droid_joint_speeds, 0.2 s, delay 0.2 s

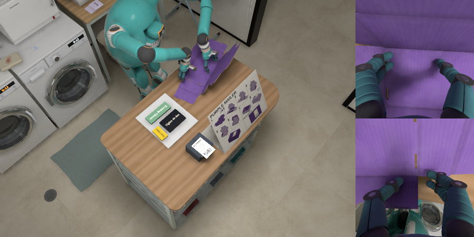R joints 114 49 -115 106 -69 54 -25, 411 -109 915, -6 5 -100, 2 -100 -5, 49, tips 0 -33 146, 12 33 147, -12 32 147. L joints 98 37 -93 90 -104 68 -12, 532 52 901, 31 4 -95, 0 -100 -4, 90, tips 0 54 145, 12 -53 146, -12 -53 146. Torso joints 483. Base. Camera 1010 -1207 2575, -26 41 -87, 88 47 -4

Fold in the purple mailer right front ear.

[-0.09, 0.53, -0.05, 0.09, -0.31, -0.32, -0.23, 0.59, 0.000, 0.000, 0.000, 0.000, 0.000, 0.000, 0.000, 0.000, 0.000, -0.01, 0.02, 0.00, 0.00, 0.00, -0.01, -0.01, 0.29, 0.000, 0.000, 0.000, 0.000, 0.000, 0.000, 0.000, 0.000, 0.000, 0.000, 0.000, 0.000, 0.00]
